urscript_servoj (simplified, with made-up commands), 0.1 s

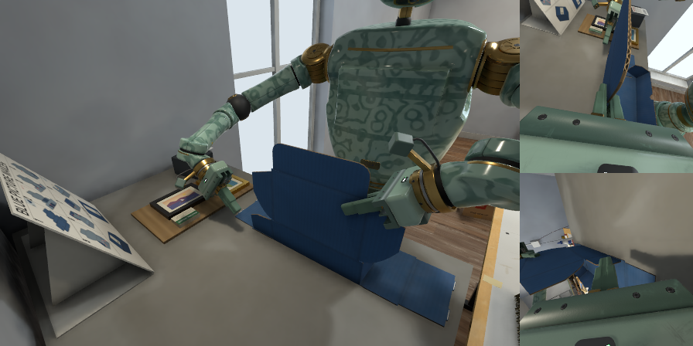R joints 58 48 -60 73 142 -76 22, 540 -218 73, 8 81 -58, 8 -58 -81, 0. L joints 69 37 -59 87 133 -79 -33, 527 76 192, -3 -81 -58, -100 3 1, 3. Torso joints 348. Base. Camera 915 194 474, -67 -57 -48, -62 78 -5
right: servoj([1.0055, 0.8385, -1.0547, 1.2681, 2.4870, -1.3259, 0.3760])
right: rq_move(255)
left: servoj([1.1968, 0.6523, -1.0282, 1.5100, 2.3193, -1.3783, -0.5761])
left: rq_move(249)
set_torso([0.348])
set_base([0.000, 0.000, 0.0000])

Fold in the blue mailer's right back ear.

right: servoj([1.0258, 0.7827, -1.0993, 1.1739, 2.4909, -1.3848, 0.4413])
left: servoj([1.1937, 0.6510, -1.0295, 1.5105, 2.3166, -1.3764, -0.5770])
left: rq_move(255)
set_base([0.000, 0.000, -0.0002])
